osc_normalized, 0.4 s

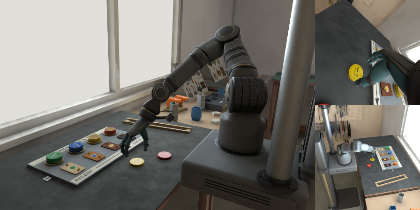R 385 88 49, 0 0 -100, 44 90 0, 63, tips 13 1 105, 18 77 105, 3 76 105. Base. Camera -66 758 453, 46 -84 -28, -87 -49 2

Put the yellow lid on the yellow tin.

[-0.002, 0.002, -0.032, 0.000, 0.000, 0.000, -0.56, 0.000, 0.000, 0.000, 0.000, 0.000, 0.000, 0.000, 0.000, 0.000, 0.000, 0.000, 0.000]
